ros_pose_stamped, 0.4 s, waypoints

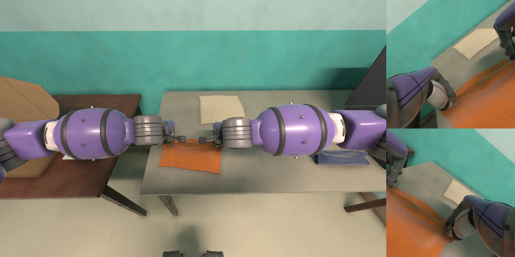R 466 -94 83, 1 0 -100, 100 -3 1, 1, tips 14 35 125, 21 51 126, 4 52 126, -13 47 122. L 474 91 84, 1 0 -100, -100 4 -1, 2, tips 14 -35 125, 21 -53 126, 4 -51 125, -13 -47 122. Base. Head 0 49. Camera 161 0 520, 66 0 -75, 0 -100 0
right_pose: {position: {x: 0.4663, y: -0.0942, z: 0.0827}, orientation: {x: 0.719, y: 0.695, z: 0.004, w: 0.004}}
right_gripper: {position: 0.0011}
right_thumb: {thumb_x: 0.0143, thumb_y: 0.0352, thumb_z: 0.1245}
right_index: {index_x: 0.0208, index_y: 0.0507, index_z: 0.1256}
right_middle: {middle_x: 0.0038, middle_y: 0.0518, middle_z: 0.1256}
right_ring: {ring_x: -0.0126, ring_y: 0.0472, ring_z: 0.1216}
left_pose: {position: {x: 0.4736, y: 0.0913, z: 0.0837}, orientation: {x: -0.694, y: 0.720, z: -0.006, w: 0.004}}
left_gripper: {position: 0.0020}
left_thumb: {thumb_x: 0.0144, thumb_y: -0.0348, thumb_z: 0.1252}
left_index: {index_x: 0.0208, index_y: -0.0527, index_z: 0.1262}
left_middle: {middle_x: 0.0040, middle_y: -0.0510, middle_z: 0.1254}
left_ring: {ring_x: -0.0128, ring_y: -0.0471, ring_z: 0.1222}
base: {forward: 0.0000, left: 0.0000, turn_left: 0.000}
head: {pan: 0.001, tilt: 0.852}

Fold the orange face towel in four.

right_pose: {position: {x: 0.4815, y: -0.0944, z: 0.1218}, orientation: {x: 0.711, y: 0.704, z: 0.004, w: 0.004}}
right_gripper: {position: 0.0000}
right_thumb: {thumb_x: 0.0183, thumb_y: 0.0653, thumb_z: 0.1110}
right_index: {index_x: 0.0193, index_y: 0.0331, index_z: 0.1174}
right_middle: {middle_x: 0.0046, middle_y: 0.0428, middle_z: 0.1209}
right_ring: {ring_x: -0.0126, ring_y: 0.0471, ring_z: 0.1216}
left_pose: {position: {x: 0.4838, y: 0.0919, z: 0.1223}, orientation: {x: -0.701, y: 0.713, z: -0.005, w: 0.004}}
left_gripper: {position: 0.0000}
left_thumb: {thumb_x: 0.0188, thumb_y: -0.0680, thumb_z: 0.1105}
left_index: {index_x: 0.0193, index_y: -0.0339, index_z: 0.1176}
left_middle: {middle_x: 0.0048, middle_y: -0.0429, middle_z: 0.1208}
left_ring: {ring_x: -0.0126, ring_y: -0.0466, ring_z: 0.1220}
base: {forward: 0.0000, left: -0.0001, turn_left: 0.000}
